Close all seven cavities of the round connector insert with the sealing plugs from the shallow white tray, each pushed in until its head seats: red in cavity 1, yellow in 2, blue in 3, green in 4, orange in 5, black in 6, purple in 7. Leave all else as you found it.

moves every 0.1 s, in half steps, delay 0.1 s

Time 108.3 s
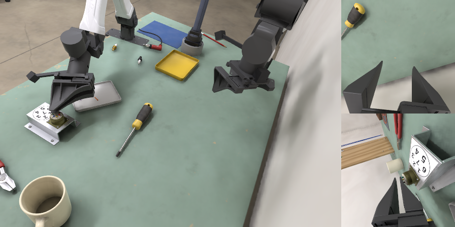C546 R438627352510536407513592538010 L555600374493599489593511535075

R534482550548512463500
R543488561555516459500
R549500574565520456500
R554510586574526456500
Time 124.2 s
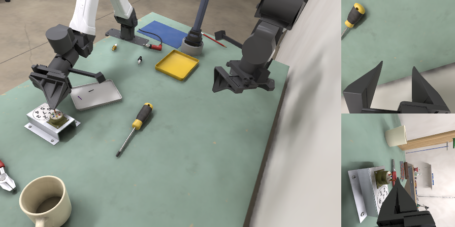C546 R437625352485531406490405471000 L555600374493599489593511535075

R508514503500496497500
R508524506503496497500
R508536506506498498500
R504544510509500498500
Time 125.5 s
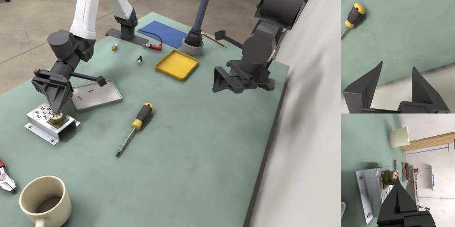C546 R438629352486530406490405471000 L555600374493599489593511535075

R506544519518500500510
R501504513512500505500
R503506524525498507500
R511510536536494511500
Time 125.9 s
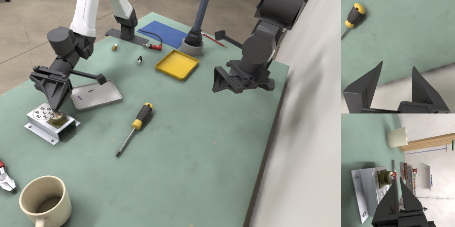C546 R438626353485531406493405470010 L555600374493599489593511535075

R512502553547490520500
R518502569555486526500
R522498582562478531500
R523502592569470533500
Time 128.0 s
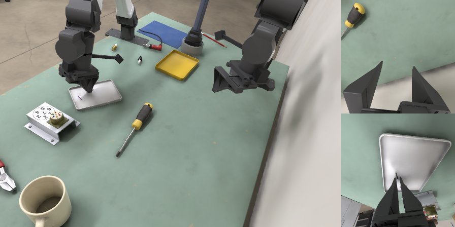C546 R451639398488599490571501430010 L555600374493599489593511534075

R503512503
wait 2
R503512503501500499503
hold
R504512502501498499495
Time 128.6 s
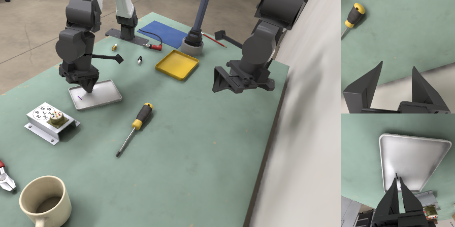C546 R450639398488599490571501429011 L555600374493599489593511535075

hold
hold
hold
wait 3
R503512503501500499497
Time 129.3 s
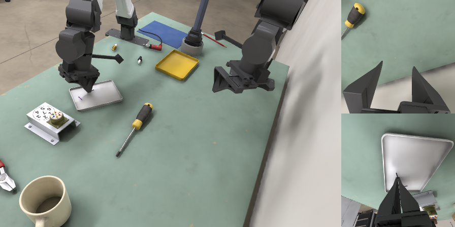C546 R451639398488599489571501430003 L555600374493599489593511535075

hold
R504514502501500499504
hold
R503512503
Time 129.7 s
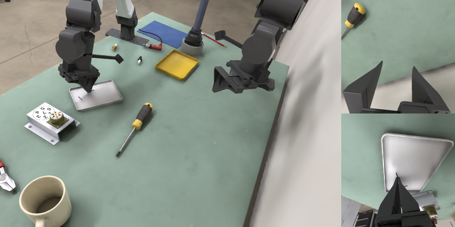C546 R451639398488599489571501430003 L555600374493599489593511535075

hold
R503512503501500499497
hold
hold
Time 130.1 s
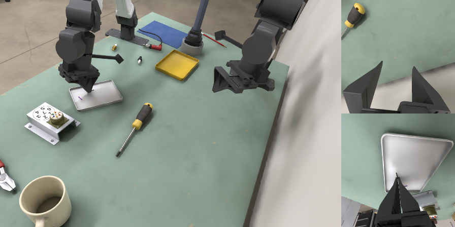C546 R451639398488599489571501430003 L555600374493599489593511535075

hold
R503512503
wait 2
R504498502501500499506
R501486501503504500500
R503484503504524502500
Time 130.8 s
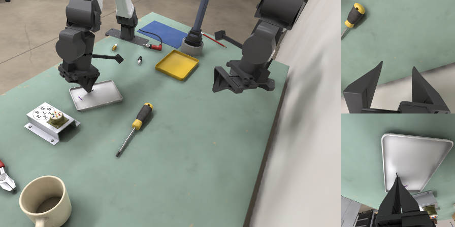C546 R451638398488599490571501430002 L555600374493599489593511535075

R504486502501550504500
R507494505504574507500
R508496506505588509500
R509498508505594512500
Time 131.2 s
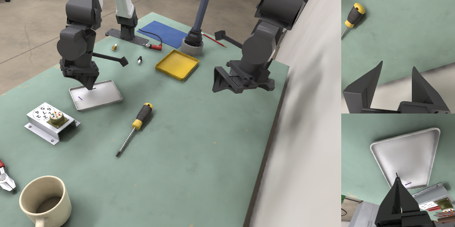C546 R452636399482598499540506409002 L555600374493599489593511535075

R509502508505594512500
R508506506505578509500
R505508506505560506500
R504514504503534503500
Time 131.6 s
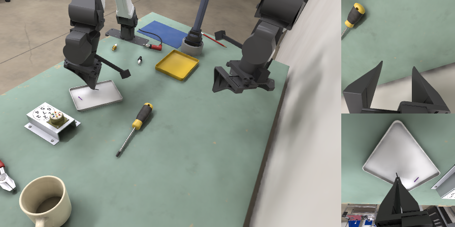C546 R453636401479597513483510402002 L555600374493599489593511535075

R501518501501514501500
R500516500
R503510500
hold
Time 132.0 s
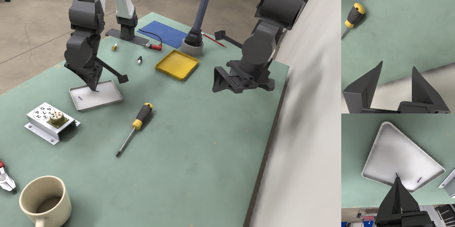C546 R454638401480597516473510404002 L555600374493599489593511534075

hold
R501508501500500500510
R501508501500500500507
hold
hold
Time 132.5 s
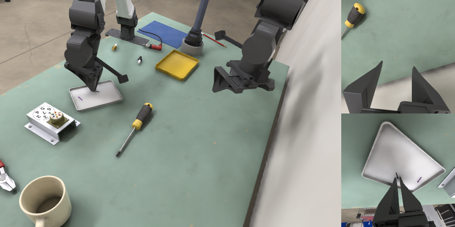C546 R453638401480597515472509404009 L555600374493599489593511535075

R503500500503500500500
R503484500
R502474496497500497500
R499478487489500491500
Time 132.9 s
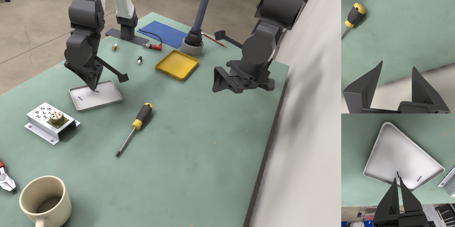C546 R453636401480597516472510404009 L555600374493599489593511534075

R502482485481500482500
R501482489477502475500
R500484497481502466500
R504488502483500459500
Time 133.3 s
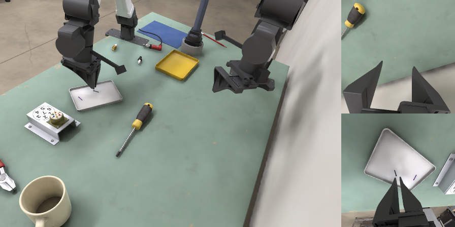C546 R454634399494600505472503404009 L555600374493599489593511535075

R505494503486500451500
R508496503489500448500
R504498499490502450500
R503504497496502456500
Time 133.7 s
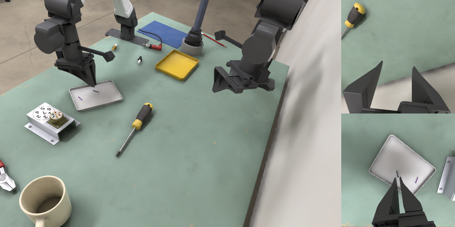C546 R455632399526596497473504404009 L555600374493599489593511535075

R502508496501502462500
R500512497503504470500
R501510499501504480500
hold
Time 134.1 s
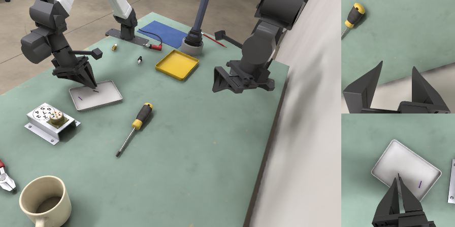C546 R456634399548588496472511404009 L555600374493599489593511535075

R499504499
hold
hold
R502510496503496497500
R503516495506494498500
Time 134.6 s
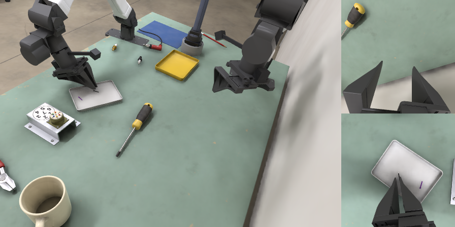C546 R456634399550587496473511404009 L555600374493599489593511535075

R502518496
R501514499
R500514500
R500516500
hold
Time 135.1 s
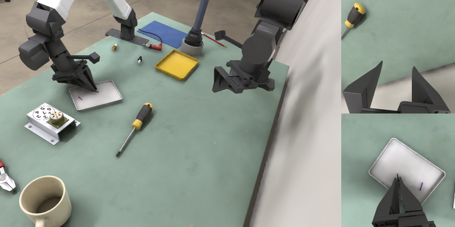C546 R456636398551586498474513404009 L555600374493599489593511535075

hold
R501516501500498500503
R501518501500498500503
R501518501503498500494
hold
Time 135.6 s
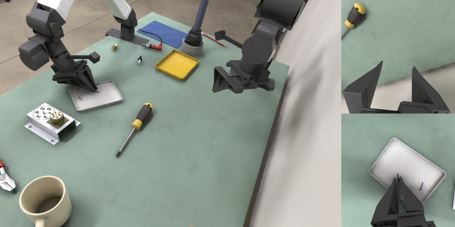C546 R456636398551586498475512404008 L555600374493599489593511535075

hold
hold
hold
hold
R499496496497496503497
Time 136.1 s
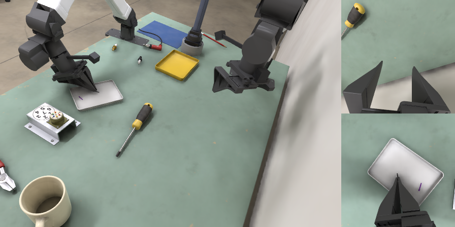C546 R456636398551586498475513404003 L555600374493599489593511535075

R495474486488492505500
R488460471471482512500
R481452458452472521506
R475446439433458533500
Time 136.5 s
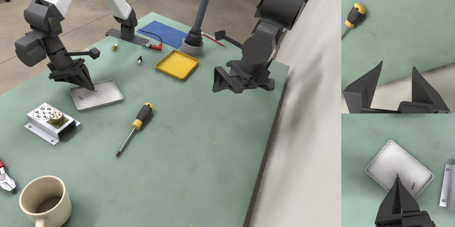C546 R455632394548587492483500402002 L555600374493599489593511535075

R472442426421448543500
R468444416414438554500
R468448413414432563500
R470454412419432569500
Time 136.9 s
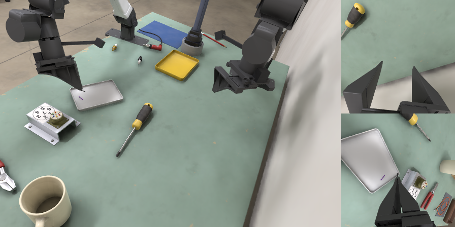C546 R449622380530586459526451417002 L555600374493599489593511535075

R474456413423436573500
R474464419432440577500
R475474426437444580500
R478488436448450578500
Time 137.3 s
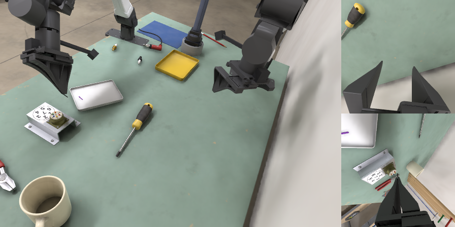C546 R444616363516568429579448468002 L555600374493599489593511535075

R483504451459456571500
R488518468472468556500
R492532485485478540500
R500540500496486525500
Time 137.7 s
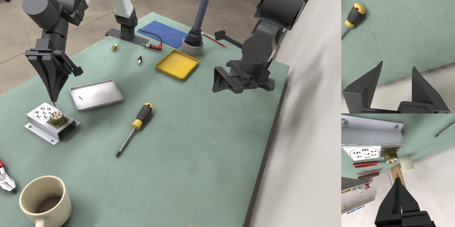C546 R440617355510554416599484501002 L555600374493599489593511535075

R504542507501492513500
R504532507504496504500
hold
hold
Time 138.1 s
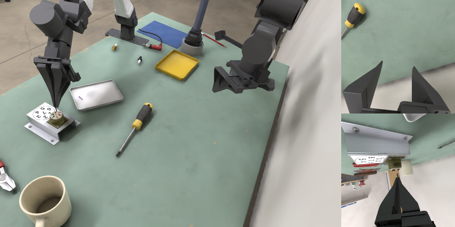C546 R441623356510554417600493507002 L555600374493599489593511535075

hold
R503508503503498500500
R502508506
R507514505504500499500
R507518505
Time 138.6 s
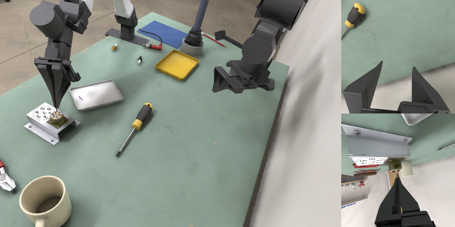C546 R441623356510555417599493507002 L555600374493599489593511535075

R502516506501502499500
hold
hold
hold
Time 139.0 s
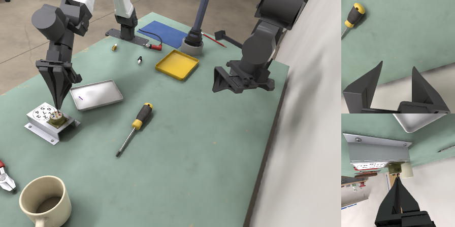C546 R441625357510556417600492506002 L555600374493599489593511535075

R501504501
R501506501
R504508502
R503510503503500500500
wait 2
R502514506
R502518509
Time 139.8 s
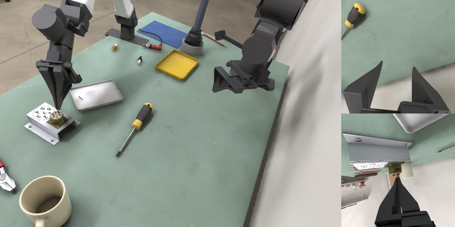C546 R441626357509555417600493506002 L555600374493599489593511535075

R505524509
R505526509
hold
hold
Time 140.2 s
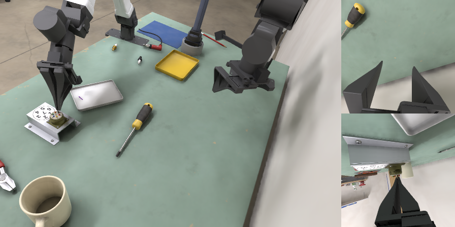C546 R441626357509554417600493506002 L555600374493599489593511535075

R505520509506500498510
R504522510506500498507
R505520509
hold
R503510503
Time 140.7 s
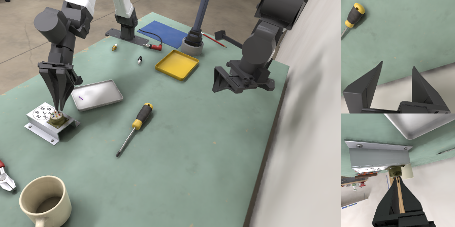C546 R441627357509555417600492506009 L555600374493599489593511535075

R499488496501500501500
R494464490499502501500
R494462487495504497500
R498470489492510488500
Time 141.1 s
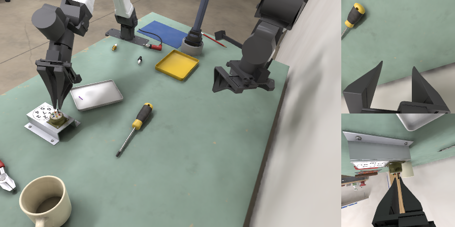C546 R440624356508555417600493505009 L555600374493599489593511535075

R499478487490522474500
R495476486486536457497
R492476485482548441500
R494480487479554428497
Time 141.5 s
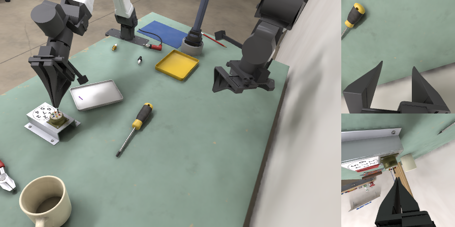C546 R440621354504547412595471489002 L555600374493599489593511535075

R495488488478554418500
R498494491478552415500
R498498494480548417500
R500506497479542422500
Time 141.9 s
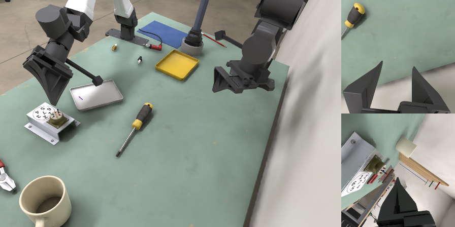C546 R439618351494535407556424468000 L555600374493599489593511535075

R500516500483536430500
R497524503488530438500
R496524504490524450500
R498524504494518463500
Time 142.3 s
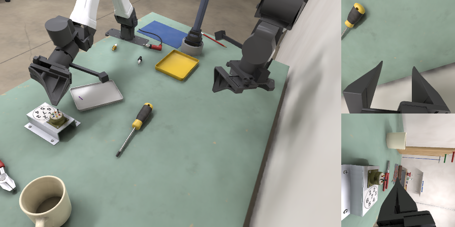C546 R440620351487529405508405470000 L555600374493599489593511535075

R500524503499512474500
R504522502501506483500
R504516502
hold
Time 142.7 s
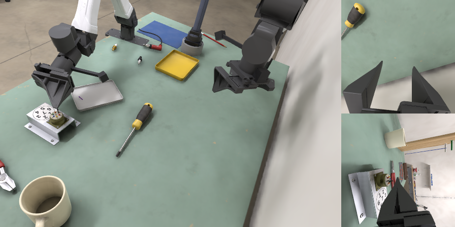C546 R440624352485530406491405471000 L555600374493599489593511535075

hold
hold
R506510500500500497500
R507516502502498496500
R507528505504498496500
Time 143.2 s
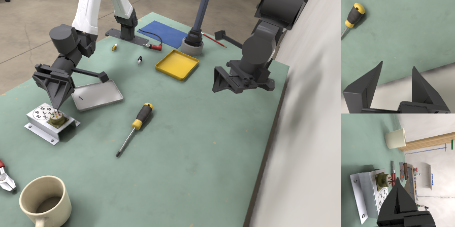C546 R440624352485530406490405471000 L555600374493599489593511535075

R507536507506498498500
R502540509509500498500
R506552510513500497500
R505562514516500497500
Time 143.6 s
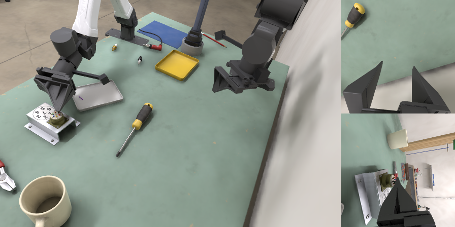C546 R440627352486531406489405470000 L555600374493599489593511535075

R505568517517500495500
R506572522520500496500
R510578523523500496500
R507584526
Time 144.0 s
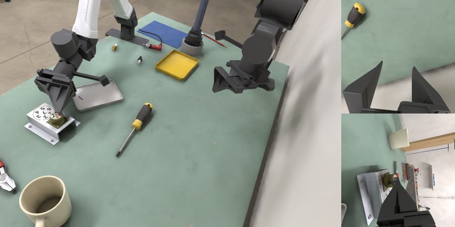C546 R440628352486531406489405470000 L555600374493599489593511535075

R507584526524500494500
R510582526
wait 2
R505540514517500495510
R500502506510500494500
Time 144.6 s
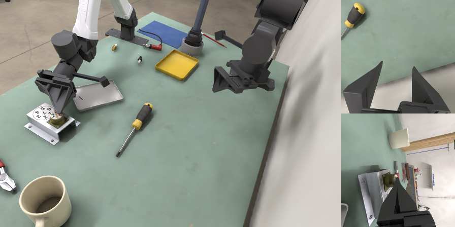C546 R440629352486531406489405471000 L555600374493599489593511535075

R503494513519500488500
R505504527529500482500
R505498541538500474500
R505500554547502466500
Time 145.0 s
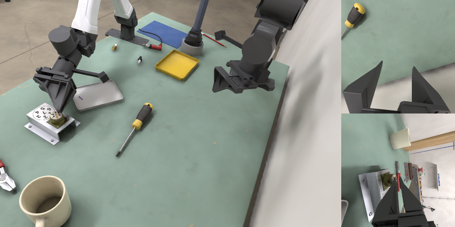C546 R440627354487539409483408464010 L555600374493599489593511535075

R509502567555504457500
R512502577560508450500
R515510586564512446500
R516514587566514445500
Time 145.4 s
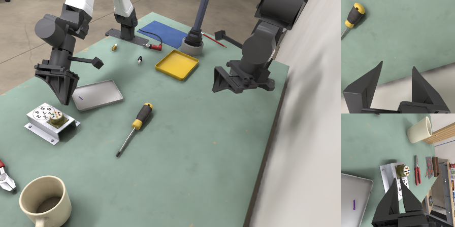C546 R442629366501570429460435435010 L555600374493599489593511534075

R516516582564516446500
R514518570557518450500
R512522559548516458500
R507522544537514467500
